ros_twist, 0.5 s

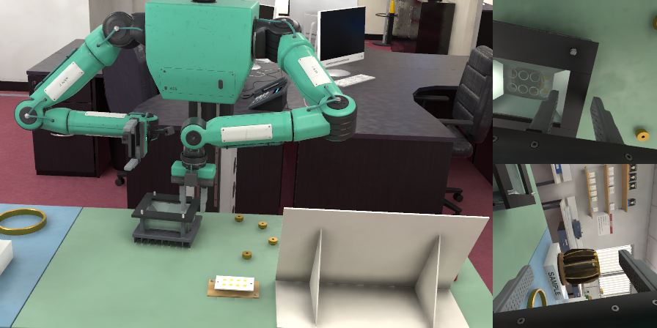R 319 -168 180, 100 0 0, 0 0 100, 110. L 482 61 89, 0 -1 -100, -1 100 -1, 42. Base. Camera 2004 375 805, -93 -11 -35, -13 99 4

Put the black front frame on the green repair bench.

right_twist: {linear: {x: 0.000, y: 0.000, z: 0.000}, angular: {x: 0.00, y: 0.00, z: 0.00}}
right_gripper: {position: 0.110}
left_twist: {linear: {x: 0.000, y: 0.001, z: 0.012}, angular: {x: 0.00, y: 0.00, z: 0.00}}
left_gripper: {position: 0.000}
cmd_vel: {linear: {x: 0.000, y: 0.000}, angular: {z: 0.000}}
